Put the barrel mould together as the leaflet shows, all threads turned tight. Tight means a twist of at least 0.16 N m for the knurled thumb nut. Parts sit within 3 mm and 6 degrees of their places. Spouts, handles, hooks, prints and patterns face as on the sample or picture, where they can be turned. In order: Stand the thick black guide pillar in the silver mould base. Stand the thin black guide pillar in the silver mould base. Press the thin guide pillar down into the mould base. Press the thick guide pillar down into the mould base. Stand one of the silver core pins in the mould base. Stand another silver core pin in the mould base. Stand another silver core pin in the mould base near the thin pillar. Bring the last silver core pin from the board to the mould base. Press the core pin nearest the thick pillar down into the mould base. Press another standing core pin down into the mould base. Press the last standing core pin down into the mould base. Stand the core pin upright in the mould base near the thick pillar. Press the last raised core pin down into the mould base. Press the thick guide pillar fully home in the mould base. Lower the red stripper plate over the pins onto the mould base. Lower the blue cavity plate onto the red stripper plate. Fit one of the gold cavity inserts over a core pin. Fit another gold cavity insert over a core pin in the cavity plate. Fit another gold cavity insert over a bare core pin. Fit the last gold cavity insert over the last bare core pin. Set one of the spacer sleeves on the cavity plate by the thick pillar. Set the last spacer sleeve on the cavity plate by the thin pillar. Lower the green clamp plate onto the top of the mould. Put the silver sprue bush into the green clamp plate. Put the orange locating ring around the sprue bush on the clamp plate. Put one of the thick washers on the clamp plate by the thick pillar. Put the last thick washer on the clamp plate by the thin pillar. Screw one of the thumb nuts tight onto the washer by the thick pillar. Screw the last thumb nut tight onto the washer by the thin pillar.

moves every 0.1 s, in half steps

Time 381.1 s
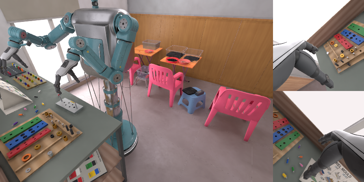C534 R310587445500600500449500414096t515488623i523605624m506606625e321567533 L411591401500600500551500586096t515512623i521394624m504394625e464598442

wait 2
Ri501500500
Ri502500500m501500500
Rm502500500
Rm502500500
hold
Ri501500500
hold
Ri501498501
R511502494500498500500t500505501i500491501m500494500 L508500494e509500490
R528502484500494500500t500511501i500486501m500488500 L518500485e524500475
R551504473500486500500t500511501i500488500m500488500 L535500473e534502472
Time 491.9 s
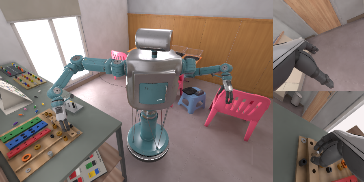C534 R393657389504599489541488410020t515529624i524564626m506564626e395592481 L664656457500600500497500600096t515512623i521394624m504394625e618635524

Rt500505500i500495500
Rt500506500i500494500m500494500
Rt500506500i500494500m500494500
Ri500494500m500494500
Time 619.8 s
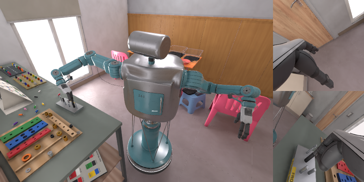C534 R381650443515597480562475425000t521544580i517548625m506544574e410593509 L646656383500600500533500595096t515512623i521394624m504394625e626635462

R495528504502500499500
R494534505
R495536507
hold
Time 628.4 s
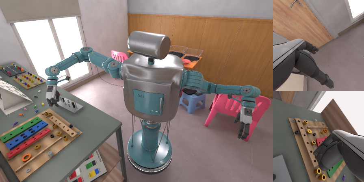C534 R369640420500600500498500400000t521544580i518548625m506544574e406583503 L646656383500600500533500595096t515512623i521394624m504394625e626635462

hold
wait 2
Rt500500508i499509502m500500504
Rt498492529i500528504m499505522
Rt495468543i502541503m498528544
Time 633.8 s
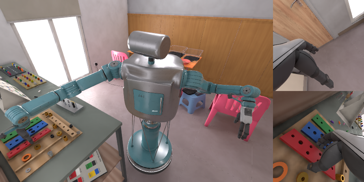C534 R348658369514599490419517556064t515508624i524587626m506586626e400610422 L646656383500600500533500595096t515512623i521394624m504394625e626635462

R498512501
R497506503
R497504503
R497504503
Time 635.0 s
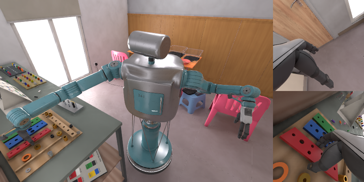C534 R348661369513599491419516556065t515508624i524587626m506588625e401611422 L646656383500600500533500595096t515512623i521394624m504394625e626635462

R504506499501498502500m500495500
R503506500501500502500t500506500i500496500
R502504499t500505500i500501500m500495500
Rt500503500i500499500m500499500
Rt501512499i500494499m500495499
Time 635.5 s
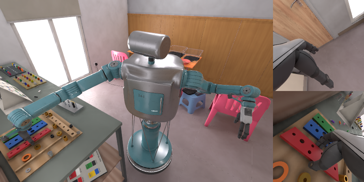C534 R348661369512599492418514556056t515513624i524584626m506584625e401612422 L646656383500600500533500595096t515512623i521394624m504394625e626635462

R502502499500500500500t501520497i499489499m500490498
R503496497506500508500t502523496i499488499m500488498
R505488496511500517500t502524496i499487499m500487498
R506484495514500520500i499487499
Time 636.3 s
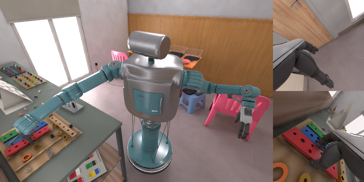C534 R349657368488599507418486556047t515518624i523579626m506582626e403613419 L646656383500600500533500595096t515512623i521394624m504394625e626635462

hold
hold
hold
R501494502
R501490502
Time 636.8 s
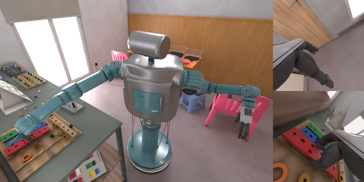C534 R349656368487599508418485556047t515518624i523579626m506582626e403613419 L646656383500600500533500595096t515512623i521394624m504394625e626635462

R500484500
R500480500503498500500
R502470509503494500500e486486517
R505462519500490500500e474486540
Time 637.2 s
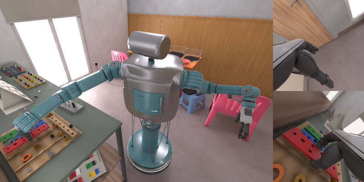C534 R349652369487599509417485554047t515518624i523579626m506582626e402611420 L646656382500600500532500595096t515512623i521394624m504394625e626635462

R510466544500478500500e458494581
R517476564501468502500e454498614
R519484576501464502500e460492624
R520488574501462502500e470478621
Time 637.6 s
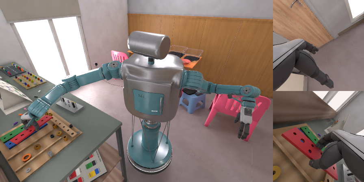C534 R352647381484599506408483536047t515518624i523579626m506582626e393609441 L646656383500600500533500595096t515512623i521394624m504394625e626635462

R519492570501462502500
R519492567503462500500
R518492566503462500500
R517492564500462500500
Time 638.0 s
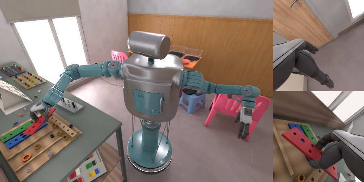C534 R356645397481598502402481505047t515518624i523579626m506581626e390602465 L646656383500600500533500595096t515512623i521394624m504394625e626635462

R516492562500462500500
R516490562501462502500
R516492562501462502500
R516492562500464503500
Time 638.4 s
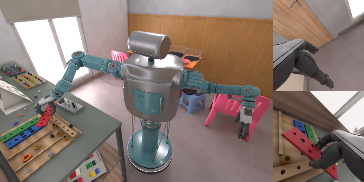C534 R359644410480598497405480477047t515518624i523579626m506581626e396587487 L646656383500600500532500595096t515512623i521394624m504394625e626635462

R516492562498464501500
R516492562500462500500
R516492562501462502500
R516490562500462503500
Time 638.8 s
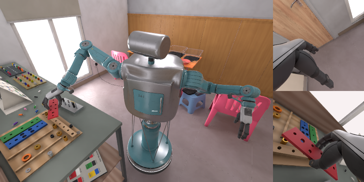C534 R362643421481598492413479455047t515518624i523579626m506581626e408572502 L646656383500600500532500595096t515512623i521394624m504394625e626635462

R517490564498462501500
R518492566498462501500
R517492567498464501500
R518492568498464501500
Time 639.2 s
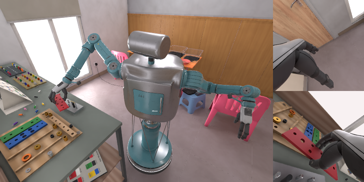C534 R366641437482597485432477431047t515518624i523579626m506581626e423562512 L646656383500600500532500595096t515512623i521394624m504394625e626635462

R518494571498462501500
R518496571498464501500
R515506558500472500500
R512512539500480500500
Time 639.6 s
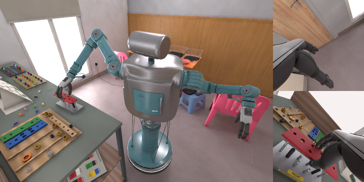C534 R370642450485597481450476417047t515518624i523579626m506581626e431555512 L646656383500600500532500595096t515512623i521394624m504394625e626635462

R505510519
R502502506500496500500
hold
hold
hold
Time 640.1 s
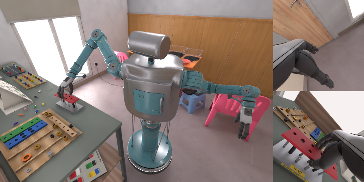C534 R370643452486597480453476415047t515518624i523579626m506581626e431555513 L646656383500600500533500595096t515512623i521394624m504394625e626635462

hold
R500506497500502500500
R500514497
R502516499
R500512500t501523495i500489498m500485495
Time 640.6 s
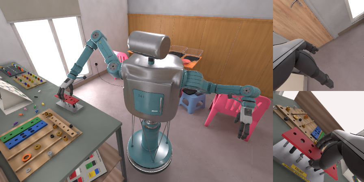C534 R370645452486597480452476416047t515518624i523579626m506581626e430558514 L646656383500600500533500595096t515512623i521394624m504394625e626635462

R500510500
R500508500
R500504500
hold
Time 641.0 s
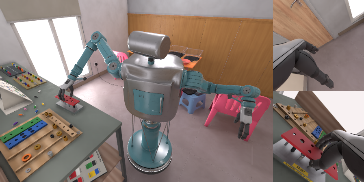C534 R370647452486597480452476416048t515517624i523579625m507581626e429560514 L646656383500600500533500595096t515512623i521394624m504394625e626635462

hold
R500500500
R500502500500500497500
R500506500
R500508500
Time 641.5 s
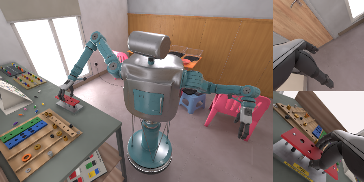C534 R370648452487597481451477416048t515517624i523579625m507581625e428560514 L646656383500600500533500595096t515512623i521394624m504394625e626635462

R500514503
R501522502
R500530500
R499536498
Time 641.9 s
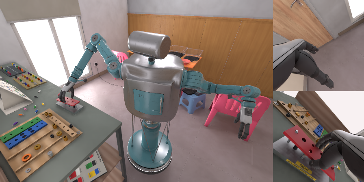C534 R370652452487597480451476416048t515517624i523579625m507581625e427564516 L646656383500600500533500595096t515512623i521394624m504394625e626635462

R500534500
R500536500503500497500t502521495i499488499m499485497
R498526501509500495500
R499524498516500492500
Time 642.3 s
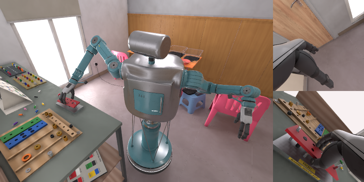C534 R370655452487597479452475416041t515523623i523578625m506581625e426567516 L646656383500600500533500595096t515512623i521394624m504394625e626635462

R497526500
hold
R498528501
hold
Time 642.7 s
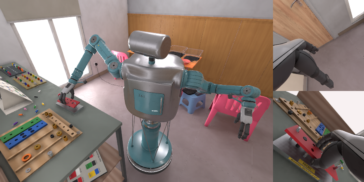C534 R370655451488598482451478415042t515522624i523578625m506580625e425565515 L646656383500600500533500595096t515512623i521394624m504394625e626635462

Rt501515496i500491499m500489498
R500522500t500505499i500497500m500496500
R500516500t500499500i500501500m500501500
R500510500t500499500m500502500
R500506500509500495500t500499500i500502500m500503500
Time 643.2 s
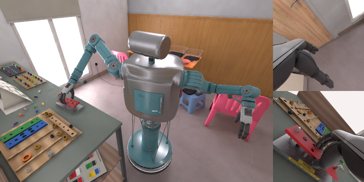C534 R370655451489598483451480415045t515520624i523579624m506581625e425564514 L646656383500600500532500595096t515512623i521394624m504394625e626635462

R499502498t500499500i500503500m500503500
R499500498t500493500i500507501m500507500
Rt500484500i500514501m500511500
Rt500481500i501516501m500509501
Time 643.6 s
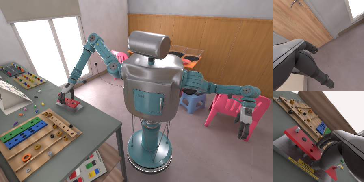C534 R370655451490598486451483415058t515513624i523585625m506588625e424562512 L646656383500600500532500595096t515512623i521394624m504394625e626635462

Rt500489500i501509500m500503500
Rt500497500i501500500m500499500
Ri500496500
hold
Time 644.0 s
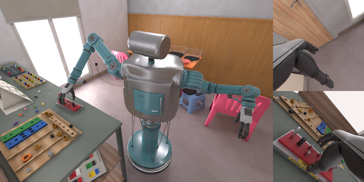C534 R370655451490599486451483414074t515503624i524592625m506591625e423561511 L646656383500600500533500595096t515512623i521394624m504394625e626635462

hold
R500494500
R500486500
R501468502
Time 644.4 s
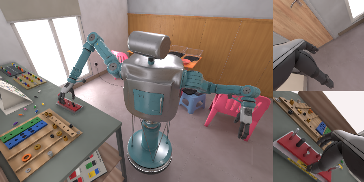C534 R370654451491599486451483414073t515503624i524591625m506591625e424560511 L646656383500600500533500595096t515512623i521394624m504394625e626635462

R500456497500502500500
R489456478502514499500
R477466457502526499500
R470484442503534497500
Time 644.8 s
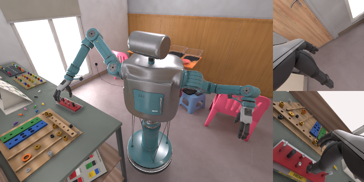C534 R367645445490599489440485421073t515503624i524591625m506591625e425553506 L646656383500600500533500595096t515512623i521394624m504394625e626635462

R467496439503538497500
R470502439503538497500
R470504442502538499500
R470504445502538499500
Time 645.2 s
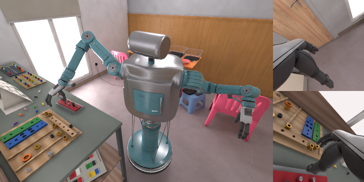C534 R360645433490599494420488441073t515503624i524591625m506591625e416557501 L646656383500600500533500595096t515512623i521394624m504394625e626635462

R471504449500536497500
R483502467502524499500
hold
hold
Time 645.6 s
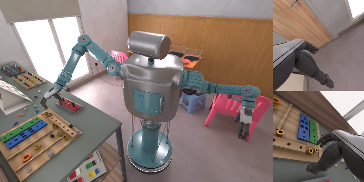C534 R357646427490599496412490453073t515503624i524591625m506591625e410562497 L646656383500600500533500595096t515512623i521394624m504394625e626635462

hold
R488504479499514498500t500503500i500497500m500497500
R475504458500530497500t501505500m500498500
R471506446502538496500t501513501i500493501m500494500
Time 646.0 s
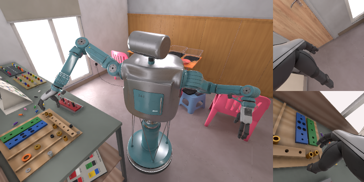C534 R354646422491600498407491466067t515506624i524588625m506589625e406565494 L646656383500600500533500595096t515512623i521394624m504394625e626635462

R471504446502540496500t500503500i500498500m500499500
R472504448500538497500t500498500i501500500m500499500
R473504449500538497500i500502500
R472506448500538497500
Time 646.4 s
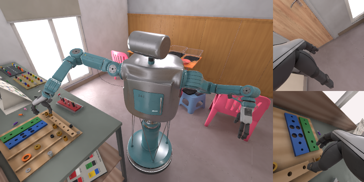C534 R349647412494600500401494490064t515508624i524587625m506587625e395581483 L646656383500600500533500595096t515512623i521394624m504394625e626635462

R471506449500538497500
R471506449500538497500
R469506447500538497500
R471508443500538497500
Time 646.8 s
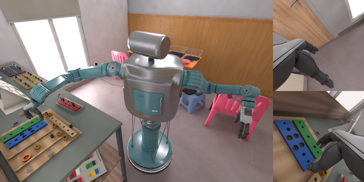C534 R342648399498600501402498522066t515506624i524587626m506587625e391607466 L646656383500600500533500595096t515512623i521394624m504394625e626635462

R470508442499538498500
R467508439499538498500
R467510439500536500500
R473516449500530500500
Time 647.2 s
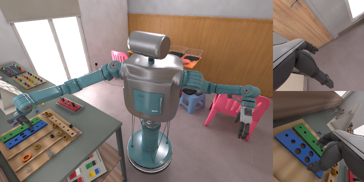C534 R336651387501600500412501547066t515506624i524587626m506587625e395615440 L646656383500600500533500595096t515512623i521394624m504394625e626635462

R482518466500520503500
R489512483500510503500
hold
R497500500
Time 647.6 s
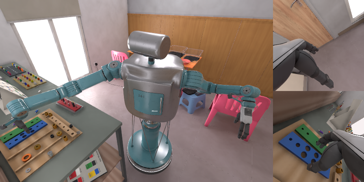C534 R334653383501600500416501554066t515506624i524587626m506587625e398614429 L646656383500600500533500595096t515512623i521394624m504394625e626635462

hold
hold
hold
R500510500
R500522500
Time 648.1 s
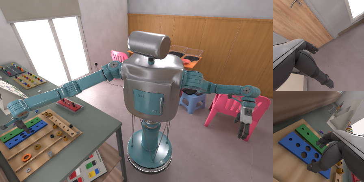C534 R334654384500600500415500553066t515506624i524587626m506587625e398614430 L646656383500600500533500595096t515512623i521394624m504394625e626635462

R500528500
R498526501498498501500
R498524501
R500518500
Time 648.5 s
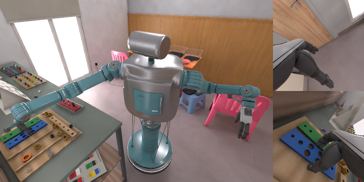C534 R334659384500600500415500553066t515506624i524587626m506587625e398617431 L646656383500600500533500595096t515512623i521394624m504394625e626635462

R502510496
R505504496
R507502496
R511502494
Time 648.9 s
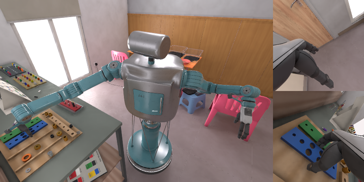C534 R335661383500600500415500553066t515506624i524588626m506588625e399618430 L646656383500600500533500595096t515512623i521394624m504394625e626635462

R509502492
R508504494
R503506497
R500508500
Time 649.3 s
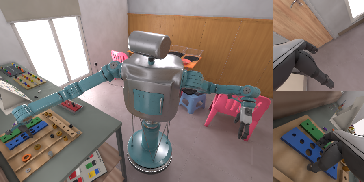C534 R336661382500600500415500553067t515506624i524588626m506588625e399618430 L646656383500600500533500595096t515512623i521394624m504394625e626635462

R498508501
R498508501
hold
hold
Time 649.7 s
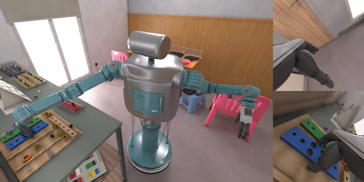C534 R336663382500600500415500553066t515506624i524587626m506587625e399619430 L646656383500600500533500595096t515512623i521394624m504394625e626635462

hold
Rt500506500i500496500m500495500
hold
Ri500496500m500495500
Rt500504500i500496500m500502500
R500500500t500504500i500496500
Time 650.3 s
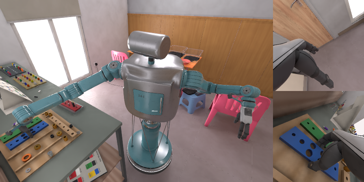C534 R336662382500600500415500553057t515512624i524584626m506584625e399619430 L646656383500600500533500595096t515512623i521394624m504394625e626635462

Rt500504500i500501500
Rt500507500i500497500m500495500
Rt501516498i499492499m500489499
Rt501523496i499487499m500486498
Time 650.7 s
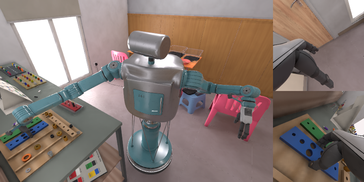C534 R336662382500600500415500553055t515514625i524584626m506584625e399619430 L646656383500600500533500595096t515512623i521394624m504394625e626635462

hold
Rt502524495i499486498m500487497
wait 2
R500496500
R500492500
R500484500
R500476500
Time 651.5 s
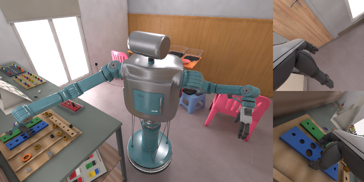C534 R336662382500600500415500553053t515514624i524582625m507582625e399618430 L646656383500600500533500595096t515512623i521394624m504394625e626635462

R501462502501496502500
R502450506500490500500e485482526
R510446525500478500500
R520450543500470500500
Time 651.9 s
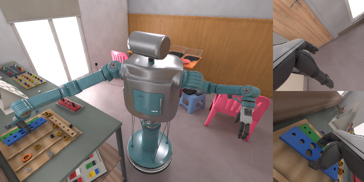C534 R337653384500600500411500545053t516514624i524582625m507582625e396616436 L646656382500600500532500595096t515512623i521394624m504394625e626635462

R526462556500464500500
R529474559500462500500
R529482559500462500500
R529486557502464499500
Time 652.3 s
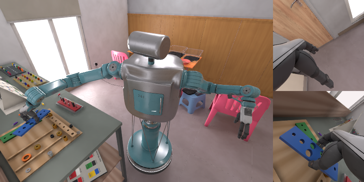C534 R342647396499600500402499520053t516514624i524582625m507582625e391611460 L646656383500600500533500595096t515512623i521394624m504394625e626635462

R528486555502464499500
R528486552500462500500
R527486551499462498500e525344573
R528488552500464497500e536362556
